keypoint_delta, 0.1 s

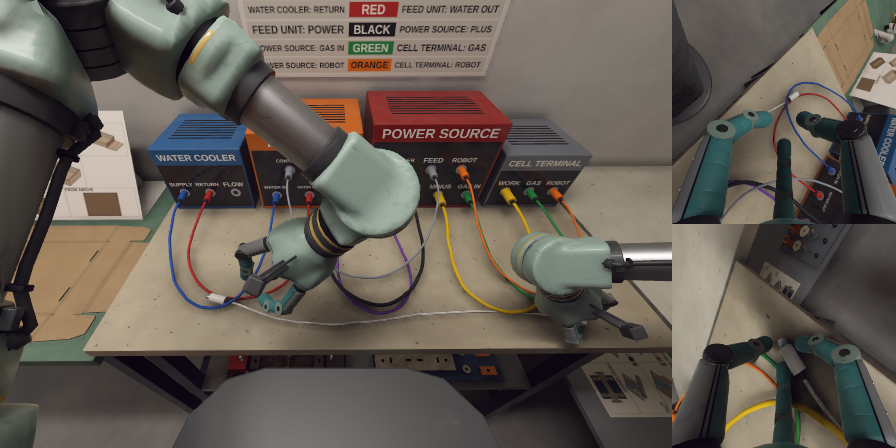R 461 507 252, 65 76 1, -76 65 -1, 30, tips 0 -23 146, 20 12 146, -20 11 146. L -110 359 238, -63 77 9, -76 -64 11, 33, tips 0 25 146, 21 -12 146, -22 -12 147. Base. Head 0 45. Camera 529, 0 71 71, 100 0 0

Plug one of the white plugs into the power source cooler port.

R492487491504497492497502495t500499500i501501500m498502500 L500501500497497501503503500t500500500i500500500m500500500
